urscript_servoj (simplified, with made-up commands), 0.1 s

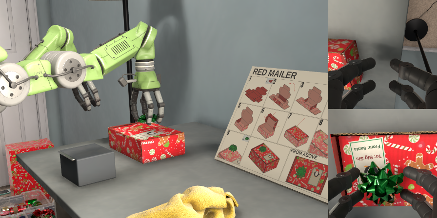R joints -18 29 54 26 54 -141 -20, 608 -31 875, 0 0 -100, -4 100 0, 60, tips 19 -39 147, 18 37 147, -18 34 146, -18 -36 147. L joints 9 -18 71 77 74 -149 -32, 515 216 896, 31 -16 -94, 2 99 -16, 19, tips 18 18 147, 18 -18 147, -18 -17 147, -18 18 147. Torso joints 608. Base. Camera -18 -1266 1169, 48 86 -19, 87 -49 -5
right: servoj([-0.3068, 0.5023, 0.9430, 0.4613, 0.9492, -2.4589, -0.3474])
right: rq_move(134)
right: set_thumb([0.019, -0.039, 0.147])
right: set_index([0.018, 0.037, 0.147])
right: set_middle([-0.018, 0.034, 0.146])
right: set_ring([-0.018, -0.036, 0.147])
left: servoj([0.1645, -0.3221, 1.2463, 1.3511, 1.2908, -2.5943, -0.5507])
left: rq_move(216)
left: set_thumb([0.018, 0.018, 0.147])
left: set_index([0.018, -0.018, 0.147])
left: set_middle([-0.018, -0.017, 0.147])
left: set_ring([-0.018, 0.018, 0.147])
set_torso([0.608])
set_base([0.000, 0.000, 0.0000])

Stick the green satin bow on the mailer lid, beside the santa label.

right: servoj([-0.3976, 0.6094, 0.8446, 0.4195, 0.9006, -2.3858, -0.3085])
right: rq_move(165)
right: set_thumb([0.019, -0.036, 0.147])
right: set_index([0.018, 0.033, 0.146])
right: set_middle([-0.018, 0.031, 0.147])
right: set_ring([-0.018, -0.032, 0.146])
left: servoj([0.1652, -0.3225, 1.2501, 1.3480, 1.2943, -2.5968, -0.5487])
left: set_middle([-0.018, -0.018, 0.147])
set_base([0.000, 0.000, 0.0002])
